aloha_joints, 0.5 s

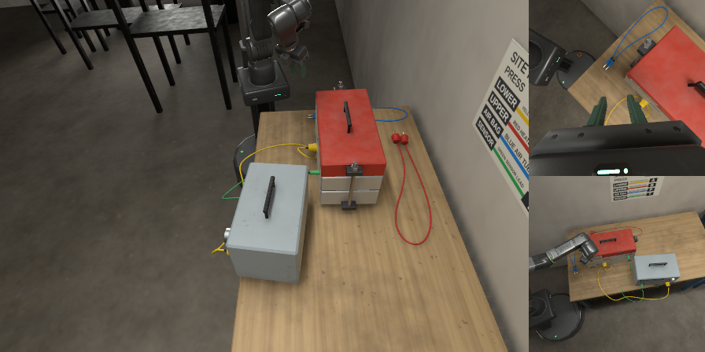R joints -8 33 55 18 101 -116, 572 72 1183, -20 28 -94, 81 58 0, 36. Torso joints 482. Base. Camera 1630 -196 1800, -68 5 -73, 19 98 -10
[-0.131, 0.573, 0.962, 0.315, 1.771, -2.020, 0.33, 0.482, 0.000, 0.000, 0.000]

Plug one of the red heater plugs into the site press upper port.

[-0.131, 0.572, 0.963, 0.314, 1.771, -2.020, 0.33, 0.482, 0.040, 0.142, -0.002]
